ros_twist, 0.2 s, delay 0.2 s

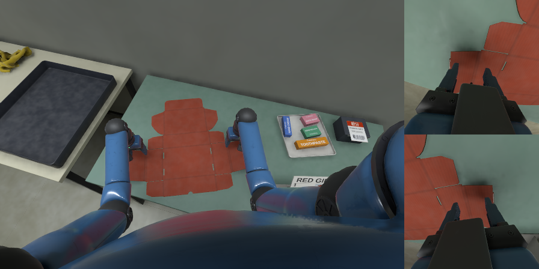R 467 -251 63, 1 7 -100, -10 -99 -7, 60. L 516 205 64, -1 -6 -100, -11 -99 6, 59. Base. Head -12 61. Camera 92 -14 903, 47 -10 -87, -21 -98 0

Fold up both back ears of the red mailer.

right_twist: {linear: {x: 0.093, y: 0.056, z: -0.100}, angular: {x: 0.00, y: 0.00, z: 0.00}}
right_gripper: {position: 0.060}
left_twist: {linear: {x: 0.076, y: -0.074, z: -0.101}, angular: {x: 0.00, y: 0.00, z: 0.00}}
left_gripper: {position: 0.059}
cmd_vel: {linear: {x: 0.000, y: 0.000}, angular: {z: 0.00}}
head: {pan: 0.00, tilt: 0.00}
